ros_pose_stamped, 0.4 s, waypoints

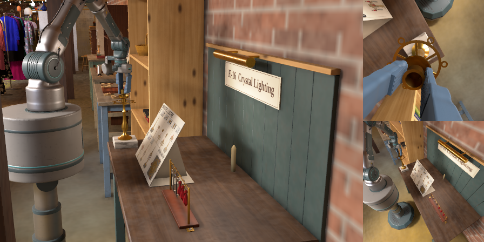R 476 318 295, -1 -1 -100, -47 88 0, 29. Base. Camera -264 -1781 681, 45 86 -24, 89 -46 0
pose: {position: {x: 0.4763, y: 0.3178, z: 0.2954}, orientation: {x: 0.242, y: -0.970, z: 0.002, w: 0.005}}
gripper: {position: 0.0285}
base: {forward: 0.0000, left: 0.0000, turn_left: 0.000}

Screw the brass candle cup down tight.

pose: {position: {x: 0.4888, y: 0.3172, z: 0.2949}, orientation: {x: -0.210, y: -0.978, z: 0.000, w: 0.001}}
gripper: {position: 0.0256}
base: {forward: 0.0001, left: 0.0004, turn_left: 0.000}
